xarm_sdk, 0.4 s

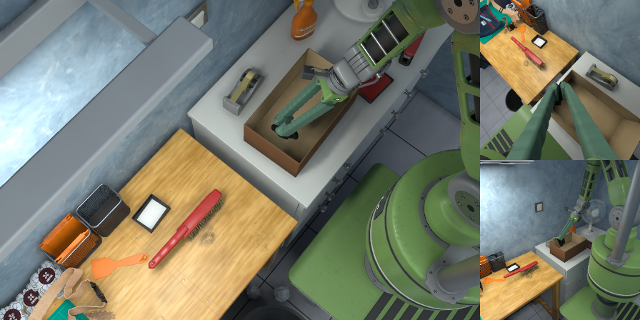R 519 31 204, 31 38 -87, 76 -65 -1, 4. Camera 253 527 1454, 22 -26 -94, -77 -64 0
arm.set_servo_cartesian([519.0, 30.7, 203.7, -179.2, -29.5, 49.4])
arm.set_gripper_position(23)

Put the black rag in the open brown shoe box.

arm.set_servo_cartesian([534.1, -9.7, 119.0, -180.2, -29.2, 48.6])
arm.set_gripper_position(0)
